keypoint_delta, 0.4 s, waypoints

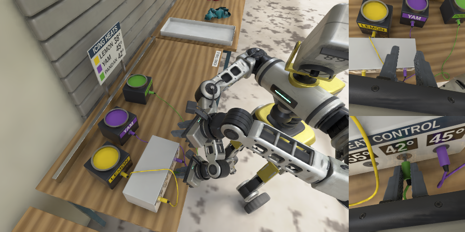R 17 795 345, -66 72 24, 34 0 94, 14. L 14 504 362, -62 66 41, 55 0 84, 27. Base. Camera 1662, 0 77 64, 100 0 0

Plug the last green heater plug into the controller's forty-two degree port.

R490499504505501512496501487 L500500500 B500500500
